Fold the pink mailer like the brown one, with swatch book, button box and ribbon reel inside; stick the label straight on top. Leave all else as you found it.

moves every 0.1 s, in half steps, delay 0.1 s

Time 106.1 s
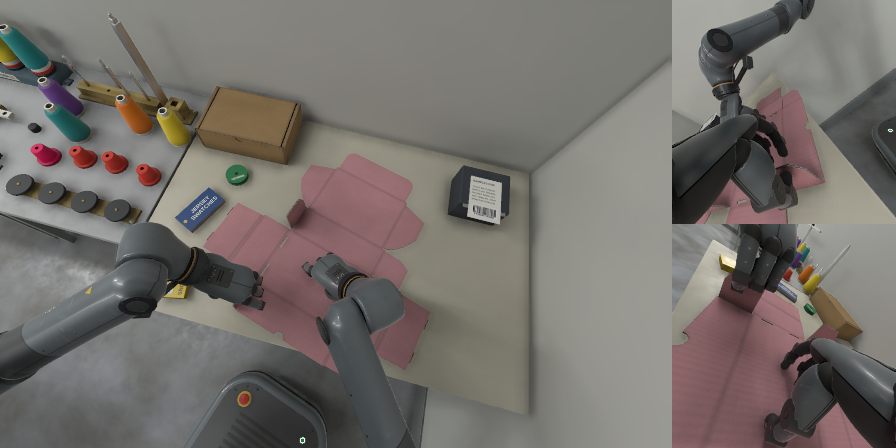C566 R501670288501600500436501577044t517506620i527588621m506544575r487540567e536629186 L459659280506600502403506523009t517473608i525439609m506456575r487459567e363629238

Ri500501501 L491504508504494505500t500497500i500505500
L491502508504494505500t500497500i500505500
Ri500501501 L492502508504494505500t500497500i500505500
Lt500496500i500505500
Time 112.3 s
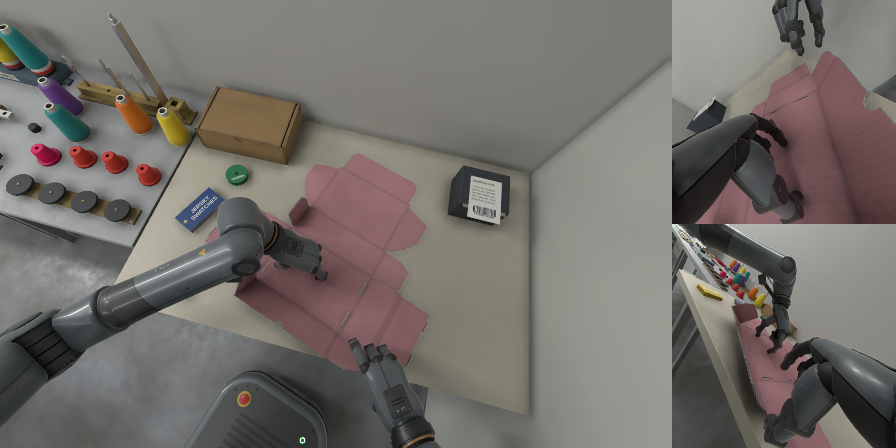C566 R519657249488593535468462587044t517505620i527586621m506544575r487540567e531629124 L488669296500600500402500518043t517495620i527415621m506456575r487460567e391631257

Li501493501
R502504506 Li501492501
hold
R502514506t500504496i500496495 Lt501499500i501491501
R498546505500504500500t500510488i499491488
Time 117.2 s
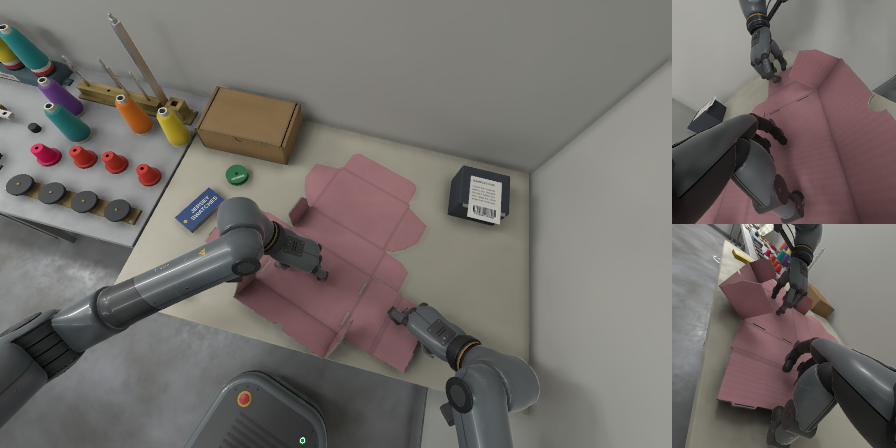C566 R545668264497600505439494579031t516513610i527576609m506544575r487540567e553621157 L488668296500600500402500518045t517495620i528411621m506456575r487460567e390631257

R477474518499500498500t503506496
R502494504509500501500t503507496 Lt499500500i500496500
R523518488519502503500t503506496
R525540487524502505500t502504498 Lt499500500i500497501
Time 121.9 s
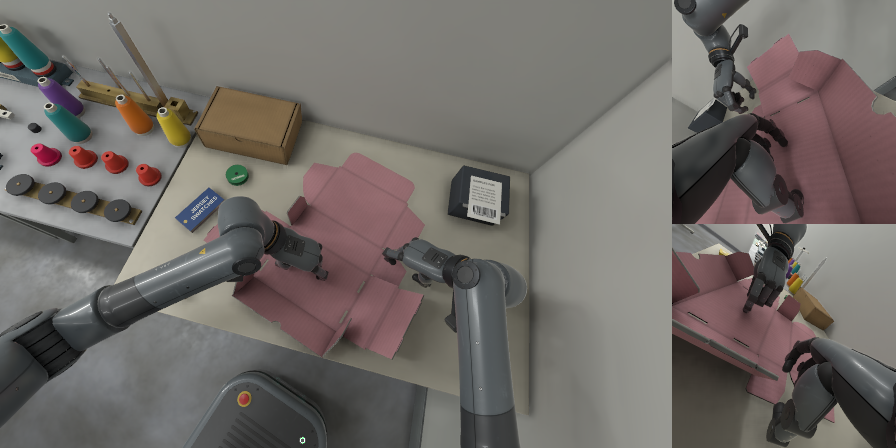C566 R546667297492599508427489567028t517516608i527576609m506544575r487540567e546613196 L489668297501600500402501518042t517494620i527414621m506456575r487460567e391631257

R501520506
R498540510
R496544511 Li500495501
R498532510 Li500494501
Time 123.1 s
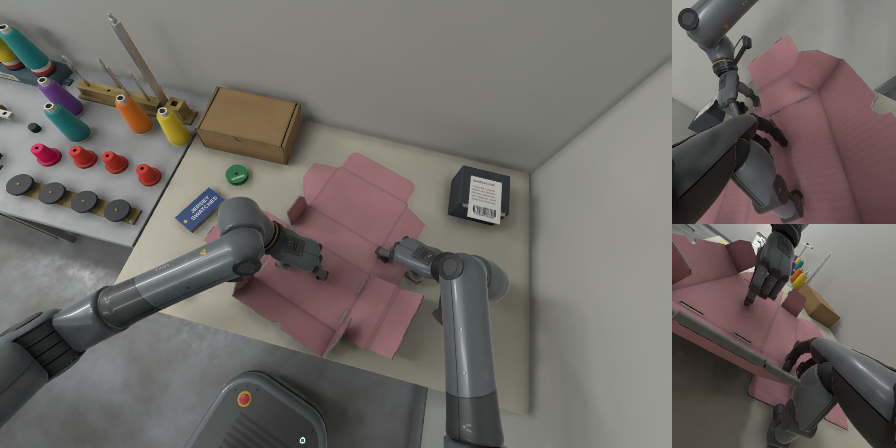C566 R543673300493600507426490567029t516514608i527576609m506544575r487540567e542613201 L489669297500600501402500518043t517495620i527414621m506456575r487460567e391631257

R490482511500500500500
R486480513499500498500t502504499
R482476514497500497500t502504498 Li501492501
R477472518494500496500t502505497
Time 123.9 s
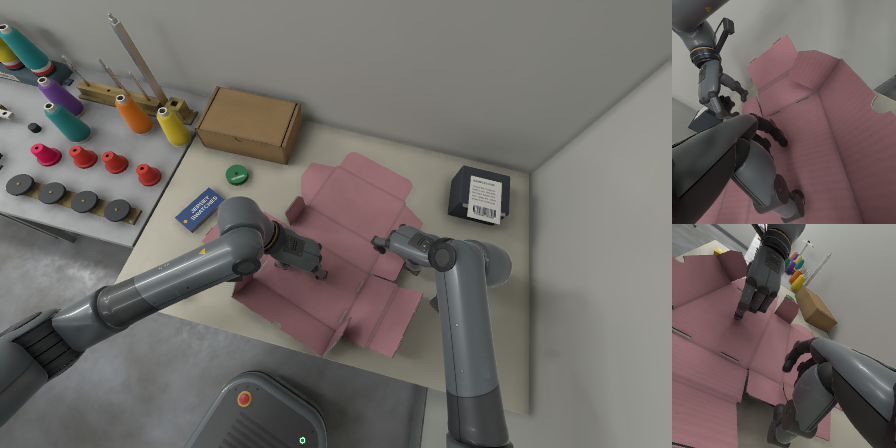C566 R539662303497600504426495567028t516516607i527576609m506544575r487540567e544610202 L488668297500600501402500517043t518495620i527415621m506456575r487460567e391631257

R459488526514500518500 Li501489500
R457494527518500523500t503501500
R464502522519502524500t502499501 L497536499t499503500
R468508522519502524500t502497501
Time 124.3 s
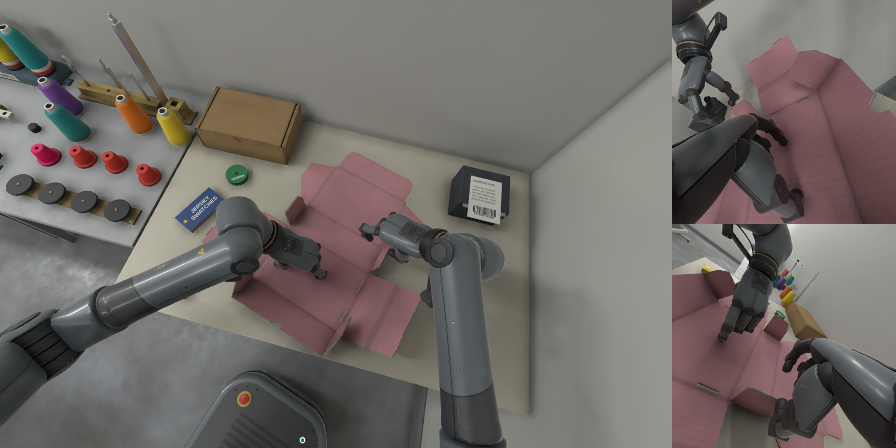C566 R530656308486598513427481565023t518521605i527576609m506544575r487540567e542612202 L488669297501600500402501517042t518493619i527413621m506456575r487460567e390631257

R468520522515500520500t501496502 L499536498t499504501i501491501
R469534524510500513500t500495502
R472542525504502505500
R476546521498502496500t499498501 L497536497
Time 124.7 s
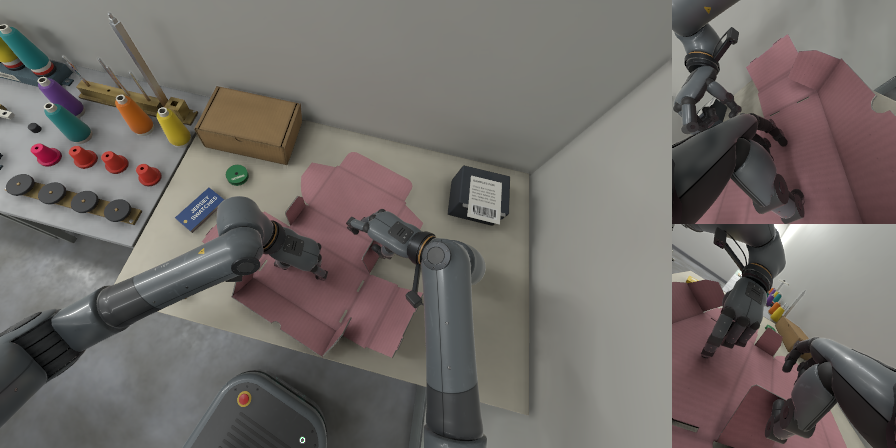C566 R522659313473593524431464562026t519517607i527576609m506544575r487540567e537615203 L488669297501600500402501517043t518494620i527414621m506456575r487460567e391631257

R482548519495500493500 Lt498503501i501489501
R485548515493500494500t499499500
R489534511494500496500t498499500 L495536498i501488500
R499516507 Lt498503500i501487500
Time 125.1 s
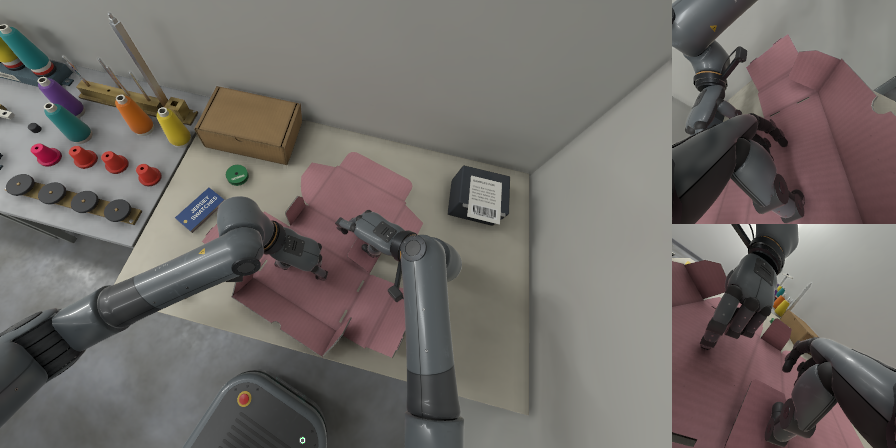C566 R518668316476595522430468564028t518515608i527576609m506544575r487540567e532615208 L488668297500600500401500517043t518495620i527415621m506456575r487460567e391631257

Lt498503500
Rt499500500 Li501487500
Ri500499500
R510492502499500498500t500505500i500495500 Li501487500
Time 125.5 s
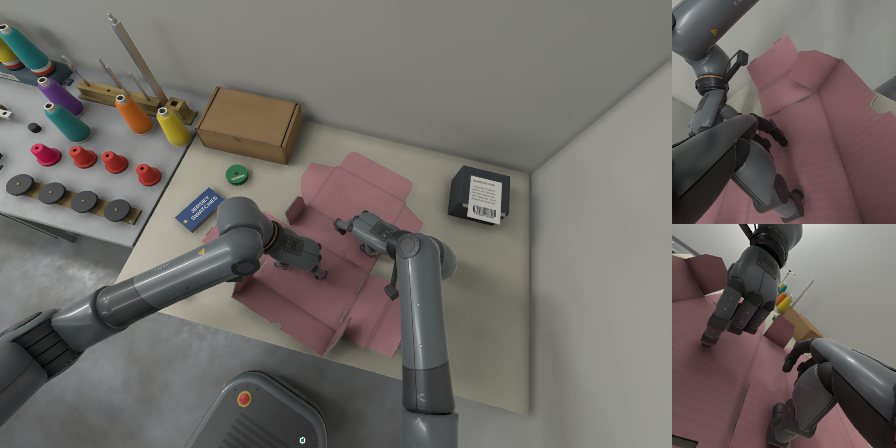C566 R517669316477595521430469564028t517515608i527576609m506544575r487540567e531614209 L488668297501600500401500517042t517494620i527414621m506456575r487460567e391631257

R517470499496500495500
R527464493492500491500i499495500e532488488 Li501486500
R536472487486502487500t500503500i500495500 Lt497504500
R539484485483506486500t500503500i500495500
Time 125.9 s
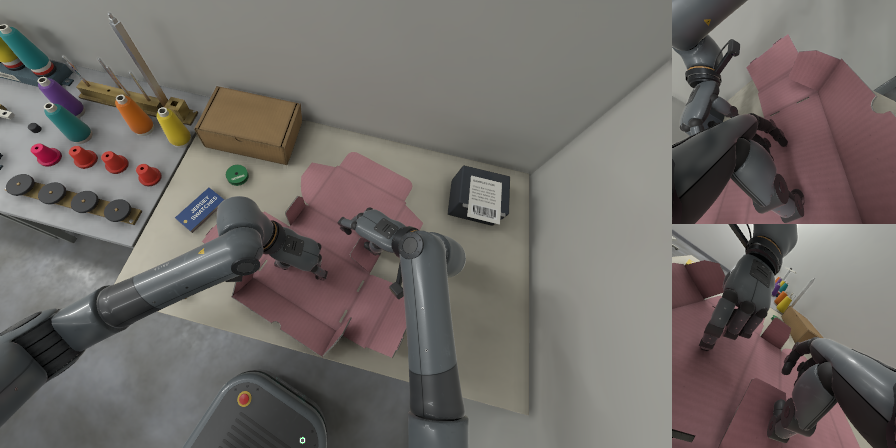C566 R520664315482597518428474565022t517519608i526571609m506544575r487540567e535613207 L488668297501600500401501517042t517494620i527414621m506456575r487460567e390631257

R538494486485508485500t500503500i500495500
R528500490488506488500t500503500i500495500
R517504495492500492500t500503500i500495500 Li501485499
R512506497494496496500t500503500i500495500
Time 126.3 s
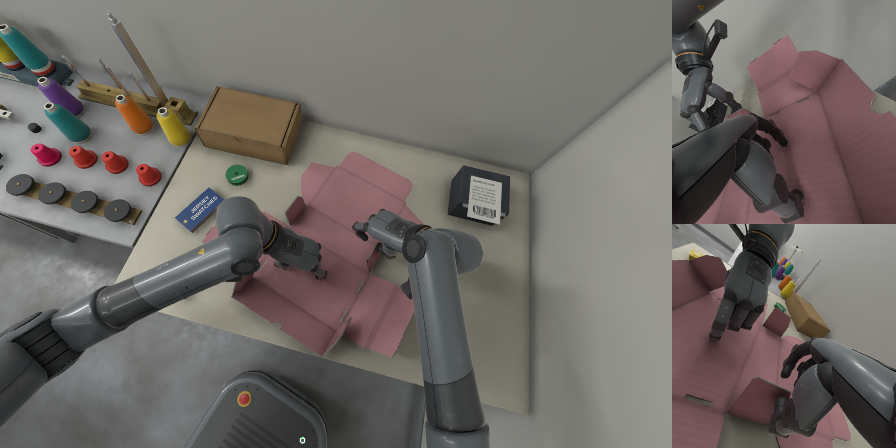C566 R528661310493599508430489570015t518523608i526565609m506544575r487540567e540611205 L488668297501600500401501517043t517494620i527414621m506456575r487460567e390631257

R512506497494496496500t500504500i500495500
R510504498497496497500t500504500i500495500
R510504498497496497500t500504500i500495500 Li501490500
R510506498494496496500t500504500i500495500 Li501491500
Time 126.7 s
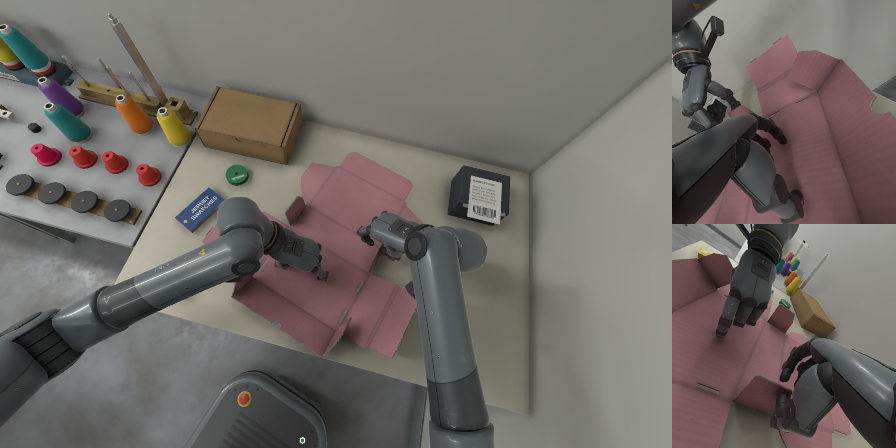C566 R530661309496600505427494569008t518527608i525559609m506544575r487540567e540610206 L488669297500600500401500517045t517495620i528409621m506456575r487460567e391631257

R511506500494496496500t500504500i500495500 Li501492500
R508506499497496497500t500504500i500495500 Li501493500
R510506498497496497500t500504500i500496500
R508506499497498497500t500505500 Li501494501
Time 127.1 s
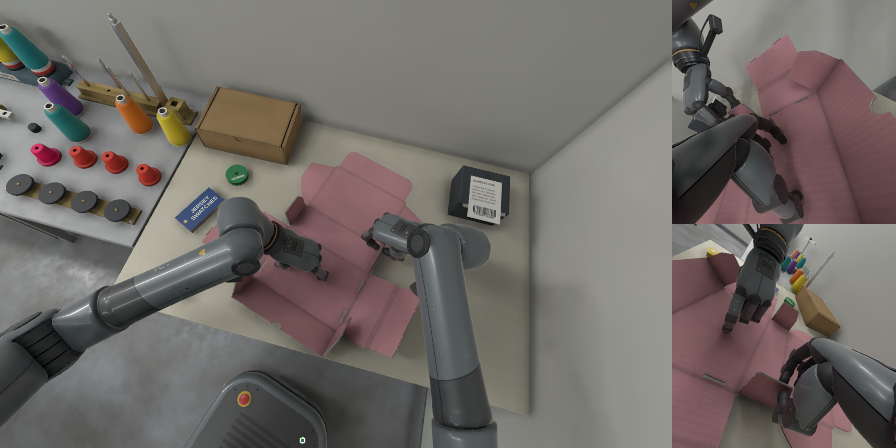C566 R532661307499600502425498566000t518532608i524553609m506544575r487540567e541608206 L488669297500600500401500517045t517495620i528409621m506456575r487460567e391631257

Rt500505500 Li500495501
Rt500501499i500498499
Rt501505497i500493496m500500498r500500498 Li500495501
Rt501510494i499489492m500500497r500500497 Lt498502500i500496501
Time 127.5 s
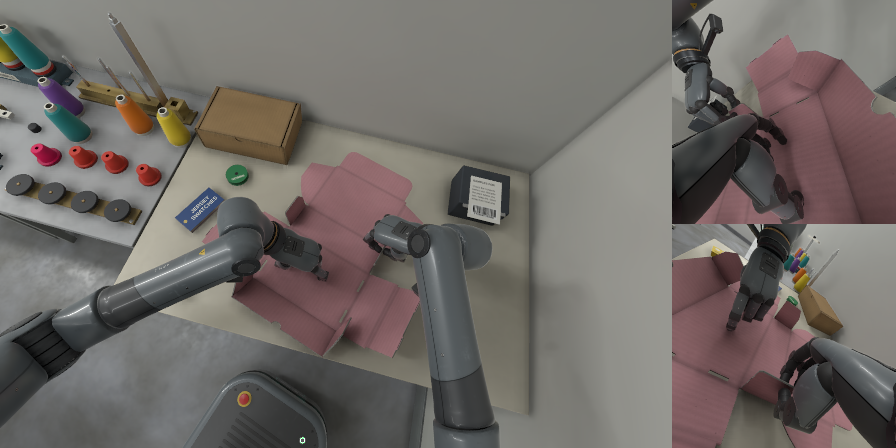C566 R532661307500600500425500566000t517536608i524551609m506544575r487540567e541608206 L488669297501600500401501517045t517495620i528410621m506456575r487460567e391631257

R495498498503500497500t502513493i499488491
R487488486508500492500m500500497r500500497 Li500496501
R480484474512500488500t502514493i499487491m500500497r500500497 Li500497501
R472486466514500487500m500500497 Lt499501501
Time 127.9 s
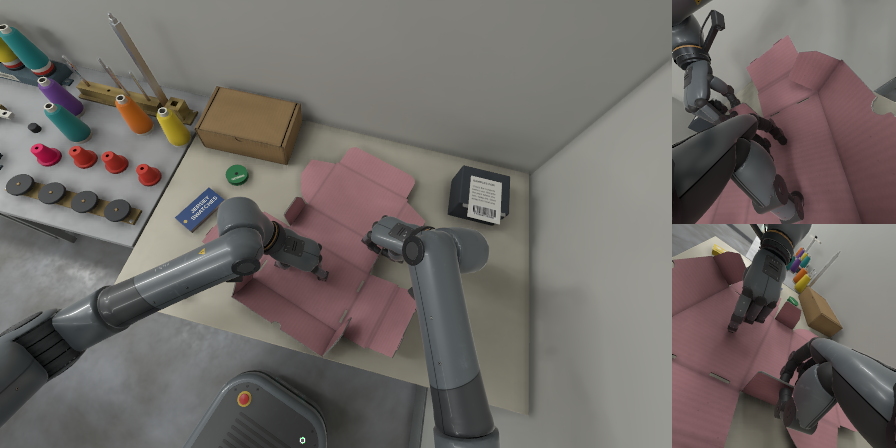C566 R531660305503600503425500566000t517536607i524550609m506544572r487540564e543610202 L488669297501600500402501517046t517496619i528411621m506456575r487460567e390631257

R468492461514500487500m500500497r500500497 Lt499500501i500498501
R468500457514500487500
R470510456514500487500m500500497r500500497 Li500498501
R470520456514498487500 Lt499500501
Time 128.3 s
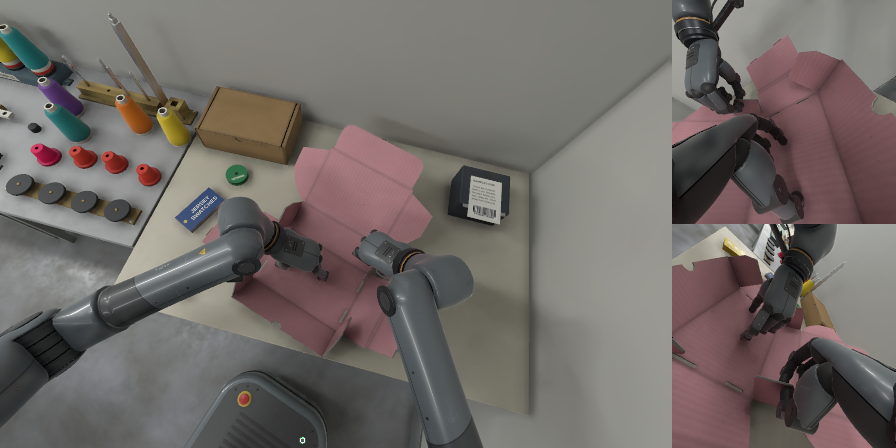C566 R525657297513598515425500566000t516537607i524550609m506544568r487540560e547617189 L489669297501600500402501517046t517496620i528411621m506456575r487460567e391631257

R475526461510498489500i499486489m500500497r500501498 L494536501t499499501i500499501
R481532467509498492500 L494534501
R487532475504498494500 L494498501t499499500i500500501
R492532482t505512494m500501498r500501499 L493448499
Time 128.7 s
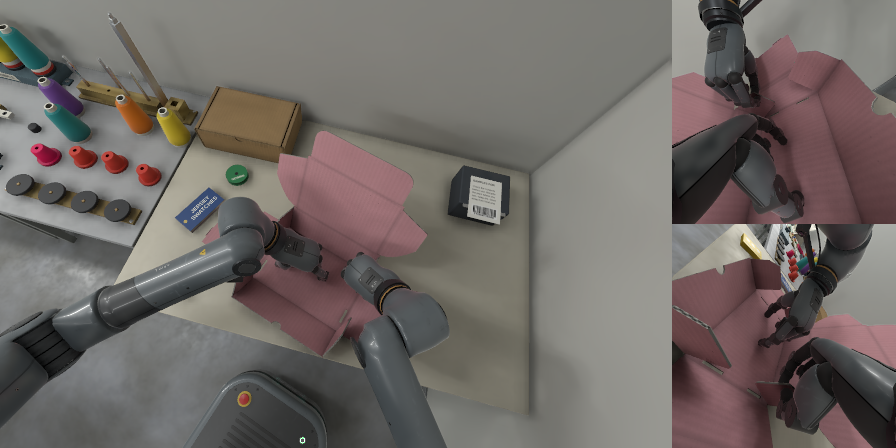C566 R521660289522594526425499566000t515537607i524550610m506544565r487541558e548623177 L488668297500600500402500517045t517495621i528411621m506456575r487460567e391631257

R498530490497500499500 L493396499t501500499i500502500
R501534493 L485376496i500502499
R506530498 L466406491493502488500i500502499e474492500
L440448493481504471500e449514463
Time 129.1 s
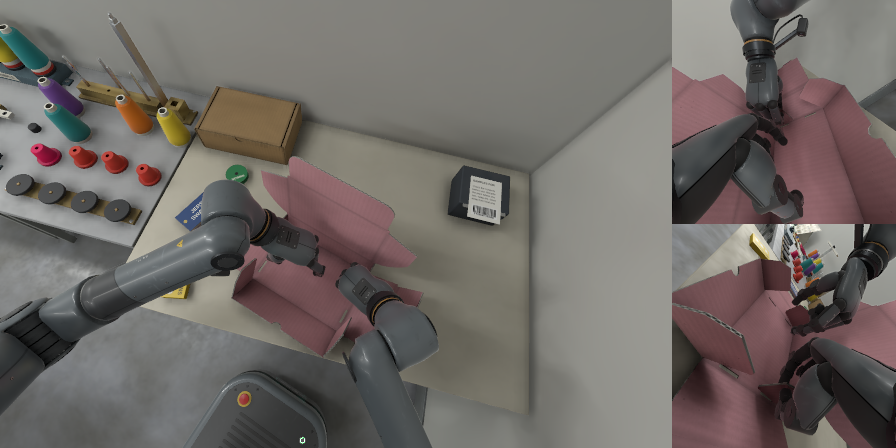C566 R519663286522594527425499566000t517536607i524550609m506545563r487542557e547625173 L486650295499600501402499518044t517495620i527412622m506456575r487460567e389627261

R503514503 L418480492474506459500
L404496489472506455500
R504512500 L399506487471506454500
L401508488471506454500
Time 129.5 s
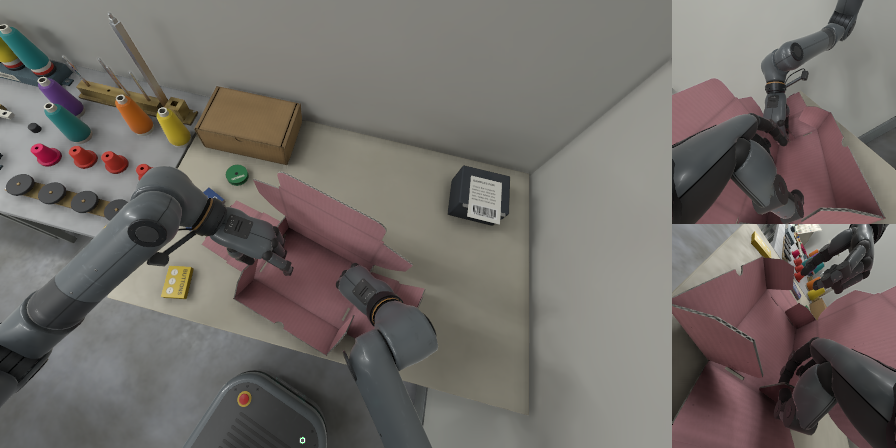C566 R519665286522594527425499566000t517536607i524550609m506545563r487542557e547625173 L470643293525596484406528519043t517495620i527413621m506456575r487460567e376631249

L430506493480504467500
L471504497490502487500
L496504500497500497500
hold
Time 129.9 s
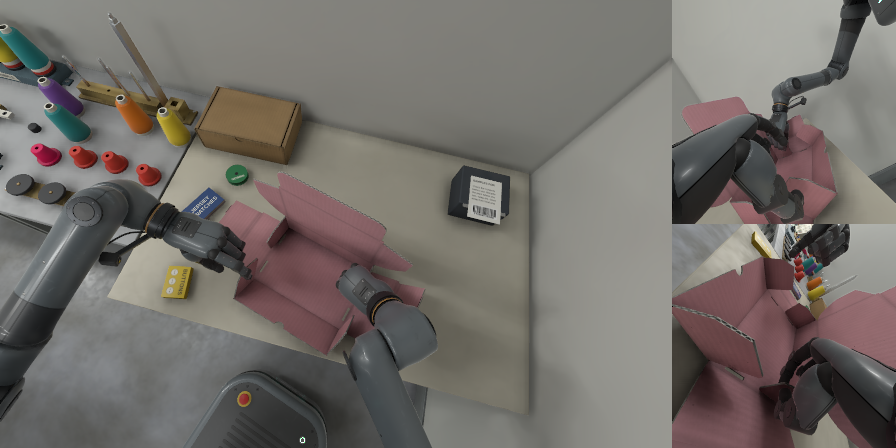C566 R519665286522594527424500566000t517536607i524550609m506545563r487542557e547625173 L456643290546584471416551516043t517495620i527413621m506456575r487460567e370634238

hold
hold
Lt508496502i500495500m500500503
Lt534478500i502483498m500497520r500501510
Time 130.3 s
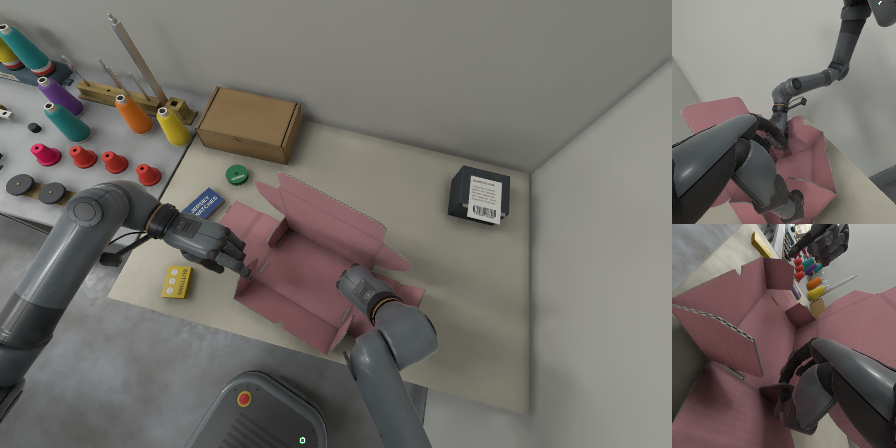C566 R519665286522594527425499566000t517536607i524550609m506545563r487542557e547625173 L456643290546584471416552516043t517495620i527413621m506456575r487460567e370634238

Lt553453488i504465491m500462548r500485539
Lt547432469i505457482m500409536r496440551
Lt513425456i504468483m500400508r491399521
Lt489445465m500432483r492414495
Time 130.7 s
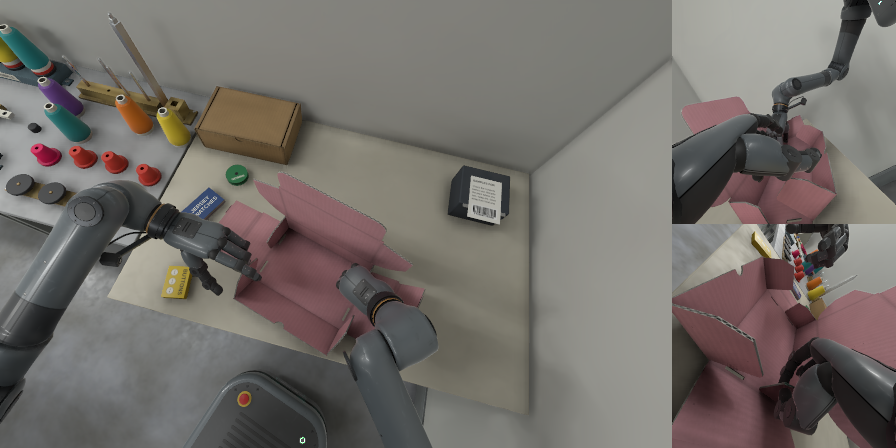C566 R519665286522594527425499566000t517536607i524550609m506545563r487542557e547625173 L456643290546584471416551516037t571454610i531379613m506421624r486446607e370634238

Lt480469481i501491491
Lt488489494i501493493m500492493r499488490
L501502502t494496498m500493493r499495494
L502524499r500496495
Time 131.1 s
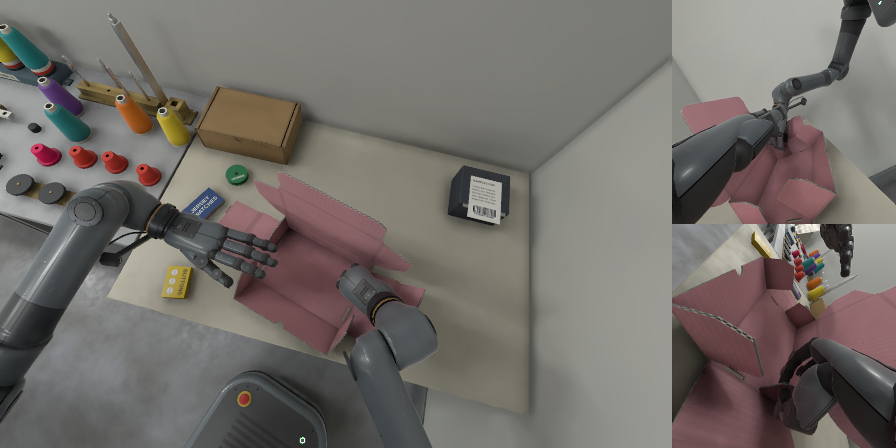C566 R519665286522594527425499566000t517536607i524550609m506545563r487542557e547625173 L456643290546584471416551516026t561398575i533359599m506352607r479360602e370634238

L500554496m500497496
L499572494500498500500
L501576493500496500500
L502576495
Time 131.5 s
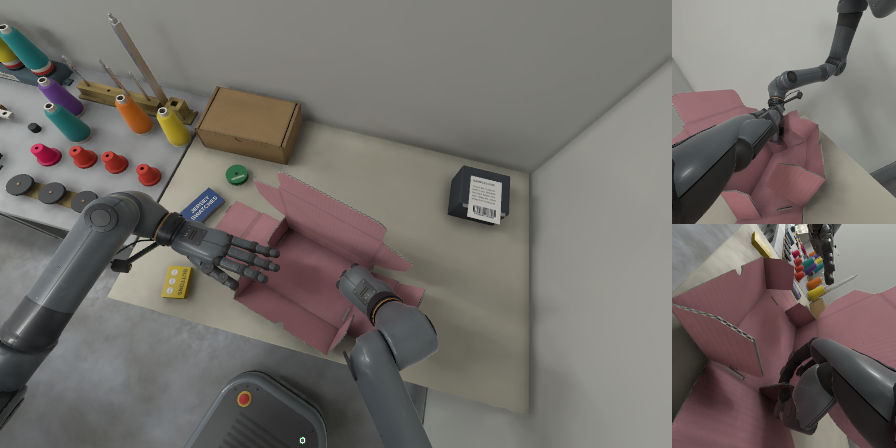C566 R519665286522594527425499566000t517536607i524550609m506545563r487542557e547625173 L456653289546584471416552515028t558397574i533357596m506349604r478359601e370635235

L503574501
L510552518
L520524537
L526508545
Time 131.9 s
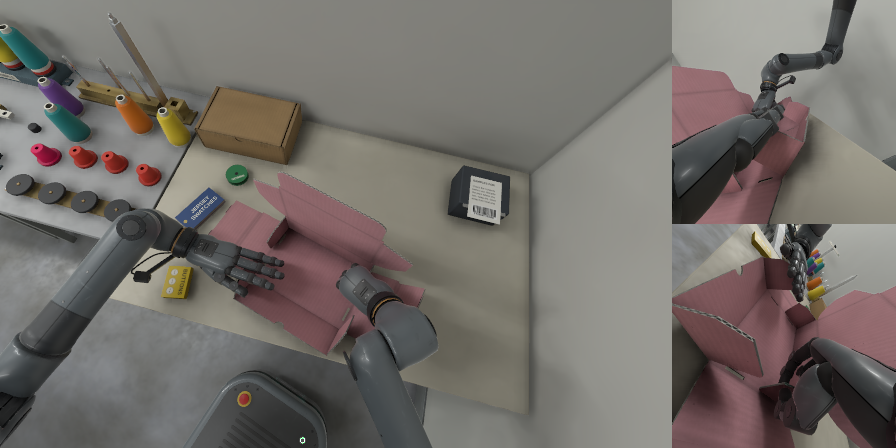C566 R519665286522594527424499566000t517536607i524550609m506545563r487542557e547625173 L457667289547584471416552514028t558397574i533357596m506349604r478359601e373637234

R505508502 L526506545t499499500
R507504506 L524510542t499499500
R508500508 L521514539t498499500
R508502508 L519518535
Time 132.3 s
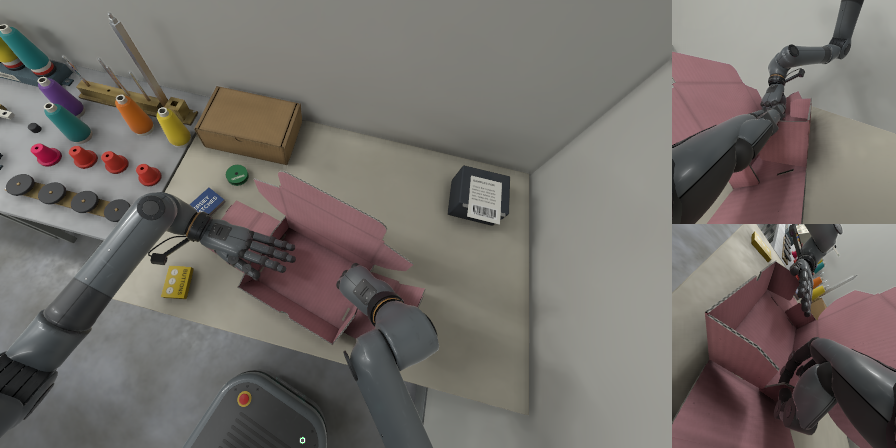C566 R519664286522594526424499566000t517536607i524550609m506545563r487542557e547625174 L463668299547584471416552514028t560397574i533357596m506349604r478359601e379636243

L518522532501498502500t499500501m500498498
L511528521t499500501
L504536509t499500501m500498497
R503506503t503513495i499486488r500501500 L501536502t498500501m500498497
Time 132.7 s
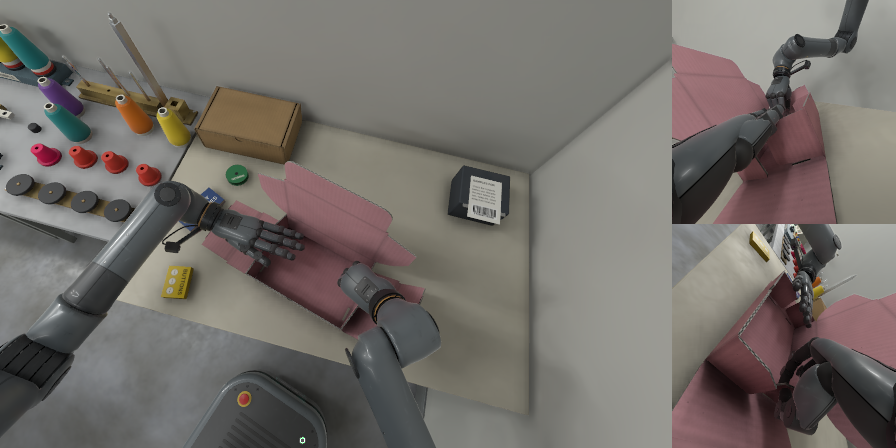C566 R520664287522594526424500566000t517536607i524550609m506545563r487542557e547624174 L467670306547584472416552514028t559397574i533357596m506347602r478358600e385635248

L499530498t499500500m500499499r500497496
Lt501501500m500501500
Lr500496495
Lm500501501r500496494
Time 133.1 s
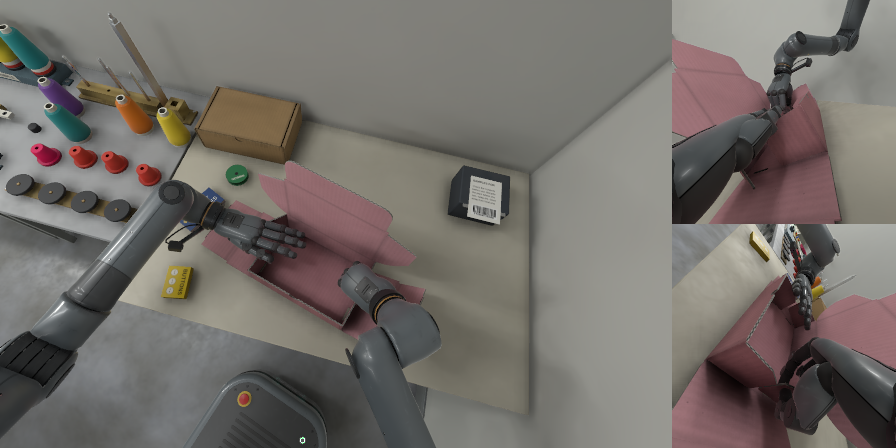C566 R520663287522594526425500566000t517536607i524550609m506545563r486543557e547624174 L467671306547583471416552513027t555395574i533357596m506346601r478358600e386635249

R503508503 Lt504502501r500496494
Lr500497494
Lr500497494
Rt502508497i499491493 Lt504502501r500497494
Rt500501500i500498499 Lr500496493
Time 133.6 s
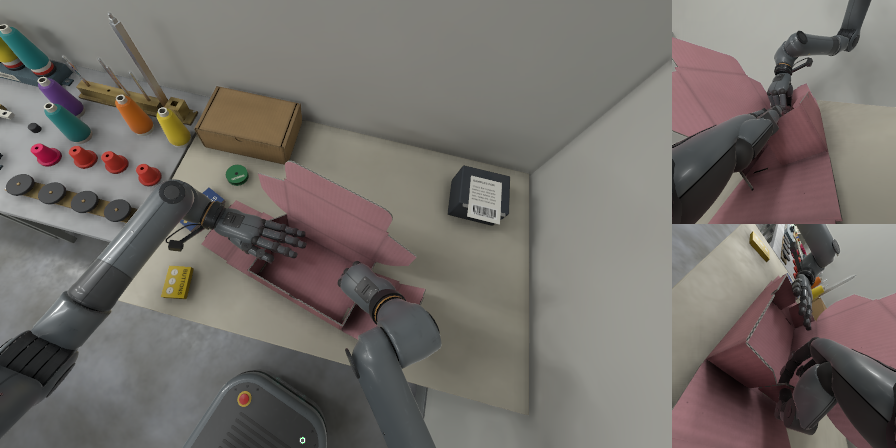C566 R520663287522594526425499566000t517536607i524550609m506545563r486543557e547624174 L467671307547583471416552513027t555396574i533357596m506347602r478356598e386635249

Rt500499500i500501500 Lt504502502r499496492
Rt500498500i500502500 Lr499495491
Rt500498500i500502500 L496528495r499496491
Rt500497500i500503500 Lt503502501r500500499
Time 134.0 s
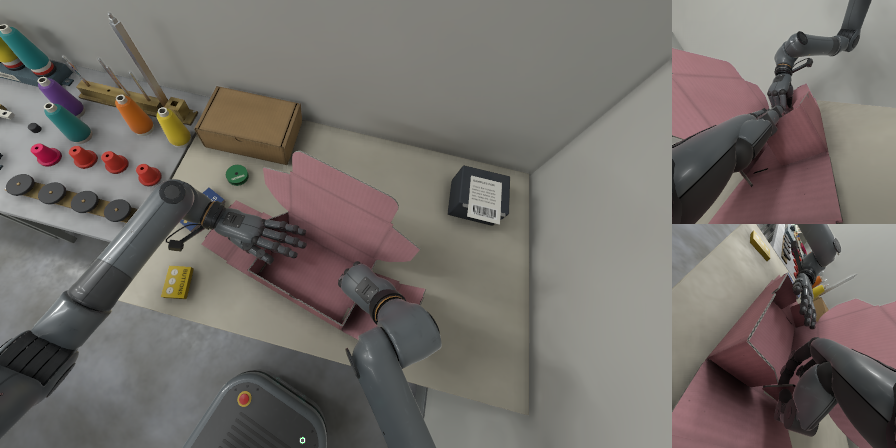C566 R520664287523594526425500566000t516534607i524551609m506545563r486543557e547624174 L467671307547583471416552513028t558397574i533357596m506347602r478352590e386635249

R500504504t501493500i501510500m500500502r500499503 Lr500502505
Rt501493501i501510500m500499508r500499505 L496530495r501504507
Rt501495500r500499505 Lr500502504
Rt500499500m500500512r500499505 Lr500503504
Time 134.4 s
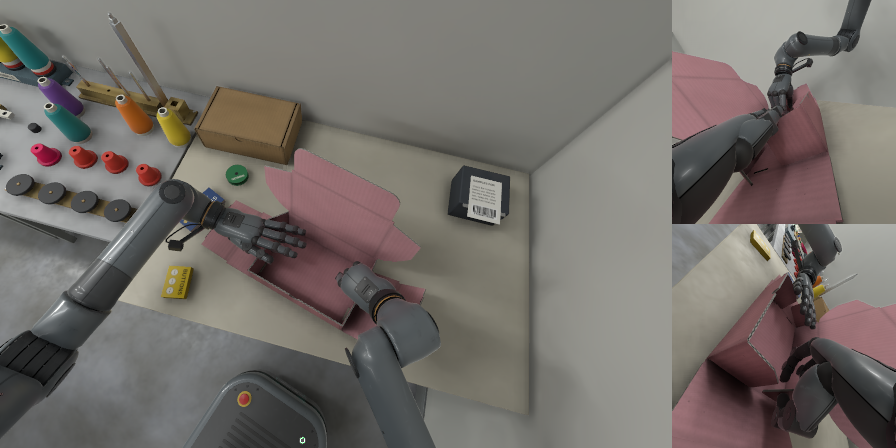C566 R520664287523594526425500566009t517527608i525561609m506544567r487542560e547624175 L467671307547583471416552513028t557397574i533357596m506347602r478353594e386635249

R500488500m500501510r500499505 Lr500502503
R500448489499502503500r500499504
R504416479496508506500m500500501 Lr500502502
R512410467487516514500t500501500m500499498 Lt503501500r500501501
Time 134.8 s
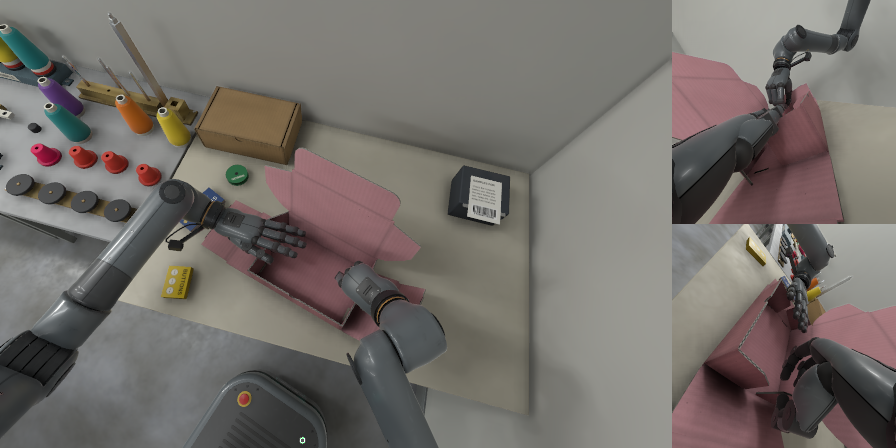C566 R520656285522594525426500567010t517527607i525562609m506545578r487541566e548623174 L467671307547584471415552513028t557397574i533357596m506347602r478356597e386635249

R525416457479524522500t500503500m500499497r500500501
R539428449478528525500t500503500
R552448443484526524500 Lt503502501
R567476439496522521500
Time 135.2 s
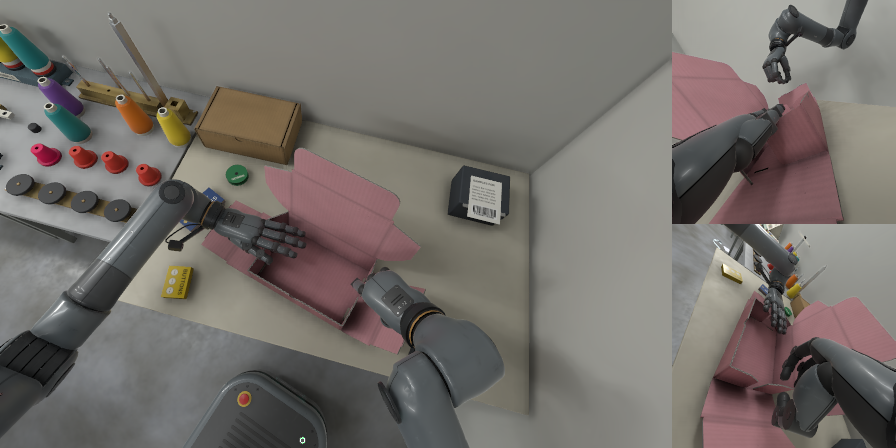C566 R526639273510599510439498579007t517529607i525562609m506544575r487541567e553619170 L467671307547584471415552513028t559397574i533357596m506347602r478356598e386635249

R580500438506518519500
R584514438510514518500 Lr500500499
R585518440509514516500
R583520440507514517500 Lt503501501r500499499
